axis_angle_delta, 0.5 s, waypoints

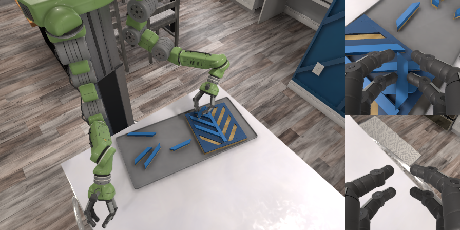R 534 -546 117, 43 -61 -67, -82 -57 0, 22, tips 18 -19 147, 18 19 147, -18 18 146, -18 -18 147. L 507 130 93, 14 -72 -68, -98 -19 0, 21, tips 18 19 146, 18 -19 147, -18 -14 145, -18 14 145. Base. Camera 893 -578 1108, -38 47 -80, 77 63 1

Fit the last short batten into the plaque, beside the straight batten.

right position: 0.0 0.0 0.0; gripper: 2.2; thumb: 0.0 0.0 0.0; index: 0.0 0.0 0.0; middle: 0.0 0.1 0.0; ring: 0.0 -0.1 0.0
left position: 3.3 7.0 -0.6; rotation: 0.09 -0.01 1.00 4.6; gripper: 2.1; thumb: 0.0 0.0 0.0; index: 0.0 0.0 0.0; middle: 0.0 1.6 -0.7; ring: 0.0 -1.6 -0.7
base: 0.0 0.0 0.0
